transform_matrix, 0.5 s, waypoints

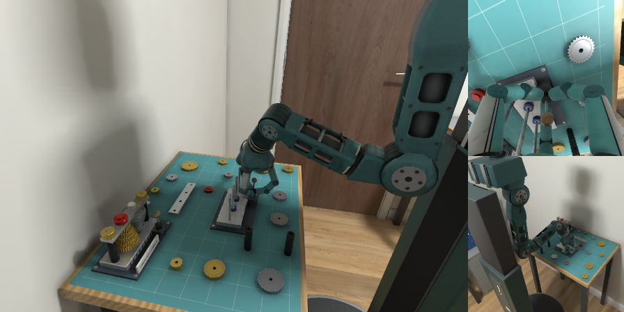R 341 -95 31, -1 3 -100, -64 77 3, 11, tips 0 -13 135, 12 7 135, -12 7 135. Base. Camera 287 497 461, 16 -87 -47, -98 -20 3
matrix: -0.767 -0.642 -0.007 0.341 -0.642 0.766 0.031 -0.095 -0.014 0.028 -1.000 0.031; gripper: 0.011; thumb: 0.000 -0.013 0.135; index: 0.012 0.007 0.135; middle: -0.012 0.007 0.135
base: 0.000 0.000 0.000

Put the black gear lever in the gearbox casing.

matrix: -0.767 -0.642 -0.007 0.342 -0.642 0.766 0.031 -0.095 -0.014 0.028 -1.000 0.019; gripper: 0.000; thumb: 0.000 -0.007 0.132; index: 0.001 0.001 0.127; middle: -0.002 0.001 0.128
base: 0.000 0.000 0.001
